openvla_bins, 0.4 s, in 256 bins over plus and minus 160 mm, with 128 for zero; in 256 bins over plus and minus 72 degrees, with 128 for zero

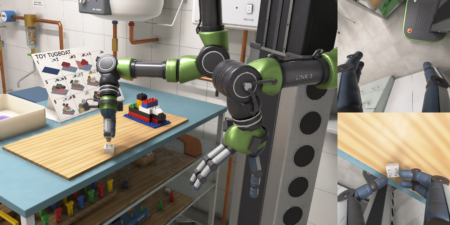R -199 89 1169, -4 95 32, -10 -32 94, 21, tips 0 -20 129, 12 18 131, -12 19 130. L 124 159 755, -31 92 23, 91 22 36, 126, tips 0 75 145, 12 -74 147, -12 -74 147. Base. Camera 529, 5 -94 -32

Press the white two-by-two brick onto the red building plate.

127 141 133 128 128 128 40 128 130 128 128 126 128 128 126 128 128 128 128 128 128 128 255 128 128 128 128 128 128 128 128 128 128 128 128
